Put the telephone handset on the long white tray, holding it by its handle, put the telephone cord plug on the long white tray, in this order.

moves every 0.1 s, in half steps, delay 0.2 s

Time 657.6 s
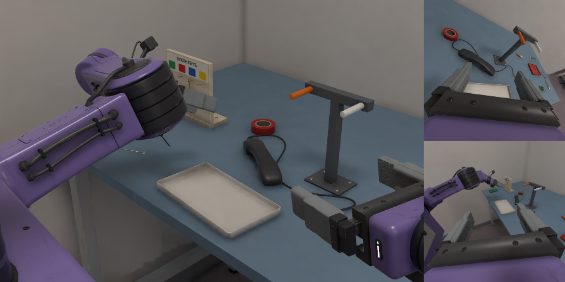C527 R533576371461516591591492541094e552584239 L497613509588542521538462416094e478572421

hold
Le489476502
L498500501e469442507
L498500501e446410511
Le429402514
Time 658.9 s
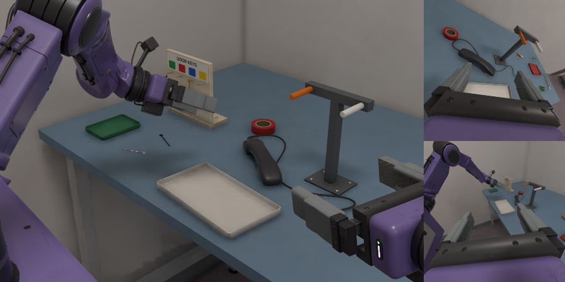C527 R533576371461516591591492541094e552584239 L497613509588542521539461416094e449543428

hold
hold
hold
L501502502
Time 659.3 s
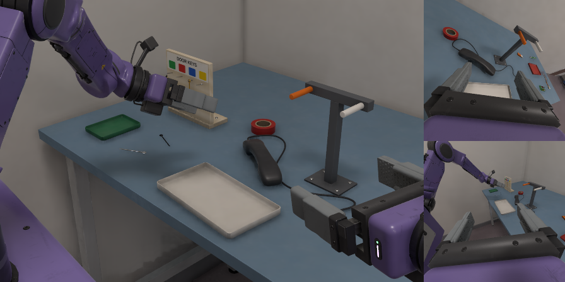C527 R533576371461516591591492541094e552584239 L497613509588542521539461416094e440541430

L509506507501496502500e499502503
L518514510501494502500e499504505
L529520517500488504500e499508510
L537528522499484505500e498512513
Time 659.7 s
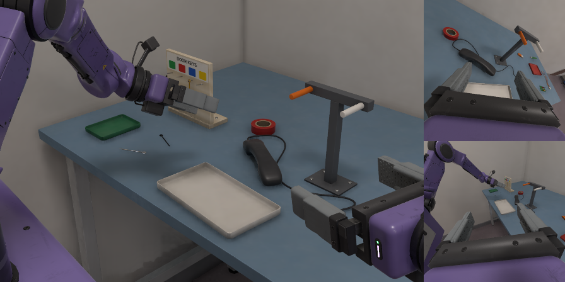C527 R533576371461516591591492541094e552584239 L498614510588543523540462417094e440541430

L544532527497478507500e498514515
L551536530497474507500e497518518
L555538533494468506500e498520520
L554536535492464507500e497522523
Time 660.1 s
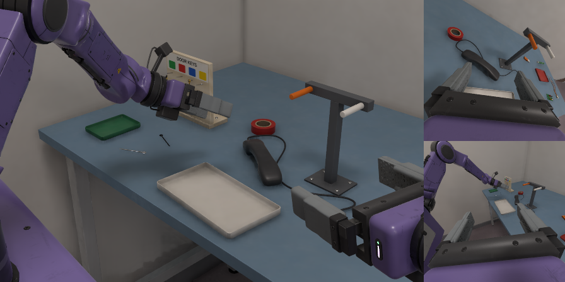C527 R533576371461516591591492541094e552584239 L504618514584545530548462421094e440543432

L553534534488458507500e497524523
L546532531484454508500e493524523
L539530523481450507500e493526523
L529526517476448507500e492526521
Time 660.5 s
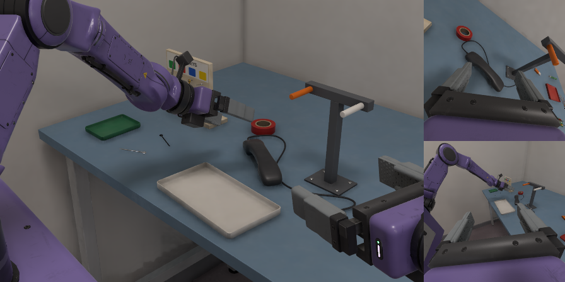C527 R533576371461516591591492541094e552584239 L513625519574550544565461435094e439547436

L520522509473448509500e492526521
L513518502470448509500e492526521
L505514492468452510500e491524520
L497510483467454511500e491522517
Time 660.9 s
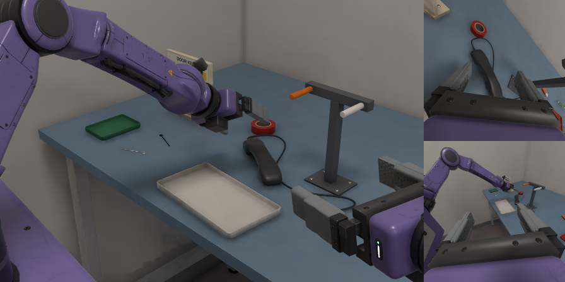C527 R533576371461516591591492541094e552584239 L518629523557560556582457463094e438551440

L491506477467460511500e490520515
L488502472469464511500e490520515
L485500472471470510500e491518512
L485498472476474510500e493516511
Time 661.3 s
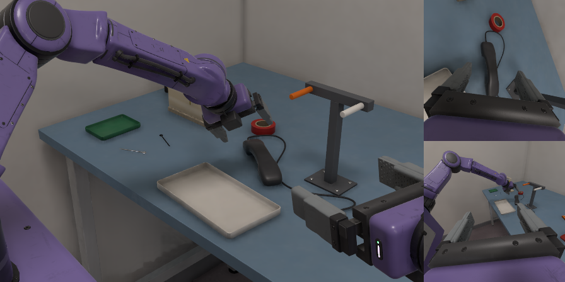C527 R533576371461516591591492541094e552584239 L518631520538574555591458494094e436555443

L486498476477480509500e493512509
L488496479484486508500e495510508
L492496486487490505500e496508505
L495498491
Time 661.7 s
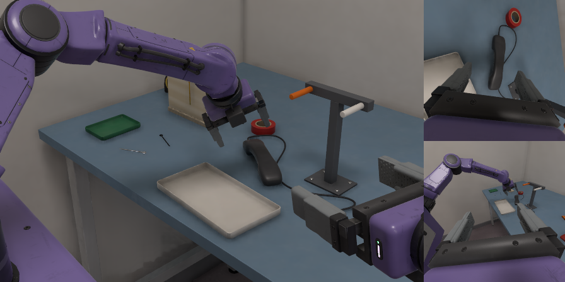C527 R533576371461516591591492541094e552584239 L515630515525584548592464515094e435558445

L498498497
hold
hold
L513512506500500500460
L525526515
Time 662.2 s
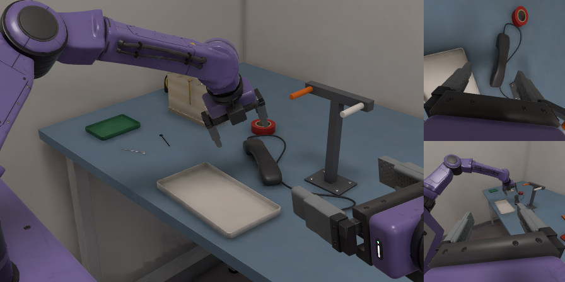C527 R533576371461516591591492541094e552584239 L515630514523586546592466518094e434559445

L540546525
L547556532
L547562535
L539562535
